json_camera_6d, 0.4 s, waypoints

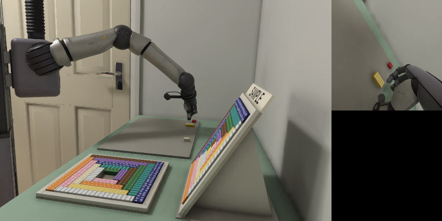R 108 40 1144, 13 98 16, 21 -19 96, 17, tips 14 19 91, 14 60 91, 5 37 63, -9 34 55. Base. Camera 302, 3 -98 -19
{"arm": {"position": [0.108, 0.040, 1.144], "rotation": [-0.970, 0.087, 0.229, 0.210, -0.188, 0.960], "gripper": 0.017, "thumb": [0.014, 0.019, 0.091], "index": [0.014, 0.060, 0.091], "middle": [0.005, 0.037, 0.063], "ring": [-0.009, 0.034, 0.055]}, "base": [0.000, 0.000, 0.000]}

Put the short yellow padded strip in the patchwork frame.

{"arm": {"position": [0.123, 0.041, 1.175], "rotation": [-0.968, 0.099, 0.229, 0.209, -0.180, 0.961], "gripper": 0.017, "thumb": [0.014, 0.018, 0.091], "index": [0.014, 0.060, 0.091], "middle": [0.004, 0.037, 0.062], "ring": [-0.008, 0.034, 0.055]}, "base": [0.000, 0.000, 0.000]}
